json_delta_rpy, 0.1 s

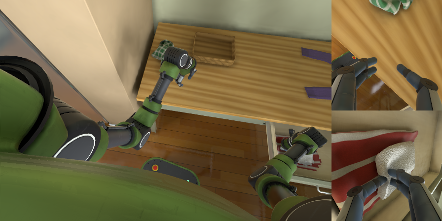R 492 -587 661, 11 -59 -80, 15 -78 60, 0, tips 0 -7 142, 12 10 146, -12 9 146. L 592 101 856, 5 0 -100, 82 -56 4, 43, tips 0 31 145, 12 -29 147, -12 -29 146. Base. Head 21 65. Camera 90 20 1543, 39 15 -91, 36 -93 0

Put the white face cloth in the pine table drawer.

{"right": {"position": {"x": -0.4, "y": 1.4, "z": 0.3}, "grip": 0.10, "thumb": {"thumb_x": 0.0, "thumb_y": -17.1, "thumb_z": 6.0}, "index": {"index_x": 0.0, "index_y": 16.0, "index_z": 4.0}, "middle": {"middle_x": 0.0, "middle_y": 16.1, "middle_z": 4.1}}}
